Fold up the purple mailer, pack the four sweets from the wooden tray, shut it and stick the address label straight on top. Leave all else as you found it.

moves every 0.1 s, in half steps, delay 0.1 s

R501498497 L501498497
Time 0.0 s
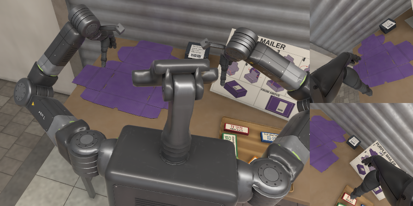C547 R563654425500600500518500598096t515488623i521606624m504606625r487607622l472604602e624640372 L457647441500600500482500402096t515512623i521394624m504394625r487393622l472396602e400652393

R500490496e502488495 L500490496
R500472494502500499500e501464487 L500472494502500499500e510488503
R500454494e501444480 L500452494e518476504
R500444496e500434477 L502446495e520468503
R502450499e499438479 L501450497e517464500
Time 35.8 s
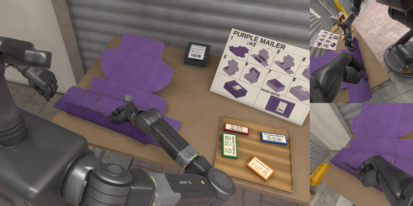C547 R458702407420560501512515598000t519542623i524555624m504553623r488550620l473555609e543678320 L395680417500600500405500531000t515453620i522446626m504452624r488449622l473447610e305638394

hold
hold
R500500500
hold
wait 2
L504498499
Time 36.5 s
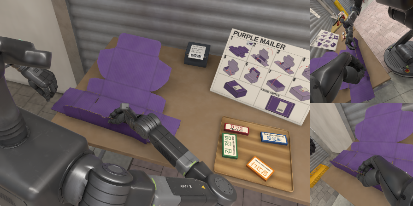C547 R457702405421561504511508599000t519542623i524554624m504553623r488550620l473555609e543678319 L395680417500600500405500531000t515453620i522446626m504452624r488449622l473447610e305638394

Le501498502
Rt496532481i496480490m500496499e503498501
hold
hold
hold
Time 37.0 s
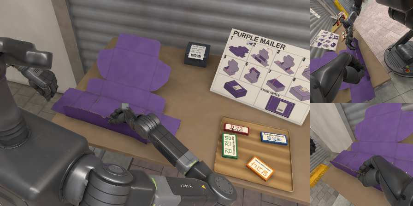C547 R457702405421561504511508599000t517542622i519555624m504554623r488550620l473555609e543678319 L396680417500600500405500531000t515453620i522446626m504452624r488449622l473447610e305638394

hold
hold
R504500499 L504498500e501522502 B499500501
R511500500501502502500 L511498502e516558515 B498501504
R520500501501504502500 L520498508500502500500 B496502507
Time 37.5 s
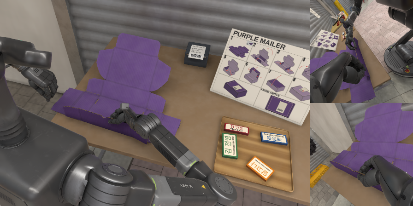C547 R457702405421561504510508599000t517542622i519555624m504554623r488551620l473555609e543678319 L396680417500600500405500530000t515453620i522446626m504452624r488449622l473447610e305642395

R528500500498506501500t498531482m501495497r501496498 L528498513500504500500 B494504511
R535498502498506501500 L535498515500506500500 B492504514
R539498502500506500500 L542498516503508501500 B490505516
R541498502500506500500 L547498517503508501500 B489505517
R541498502500506500500 L547498517500508500500 B490505517
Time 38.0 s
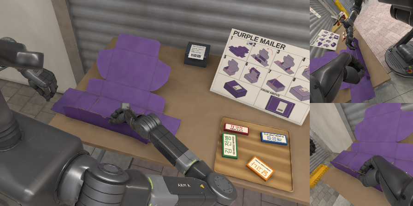C547 R457702406421561504510507599000t517542622i519555624m505554623r488550619l473555609e542675318 L395680417500600500405500530000t515453620i522446626m504452624r488449622l473447610e309660397

R539500502500506500500 L542498516500506500500 B491505516
R536500504500506500500 L539498518500506500500 B492505514
R529500502498506501500 L531498514 B493504512
R520500501 L522498509500504500500 B495502508
R511500500 B497501504
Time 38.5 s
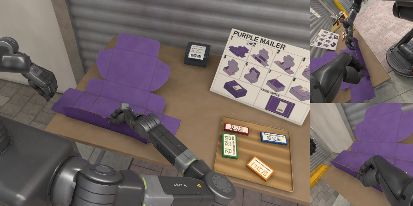C547 R457702406421561503510508599000t516542622i519555624m505554623r488550619l473555609e541672317 L395680417500600500405500530000t515453620i522446626m504452624r488449622l473447610e312666397

hold
L503500501
hold
hold
L499498498
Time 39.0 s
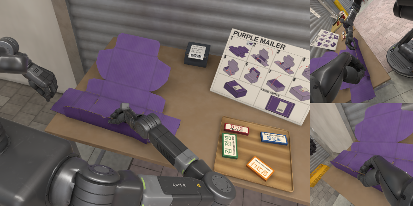C547 R457702406421561503510508599000t517542622i519555624m505554623r488550619l473555609e541672317 L395680417500600500405500530000t515453620i522446626m504452624r488449622l473447610e313666397

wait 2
R500500500500500500500 L500502496
R500502500m500496498 L501522478500502500500
R501508497 L503548463500504500500
R501512497 L509566462500506500500
R499514498 L519574476502506499500
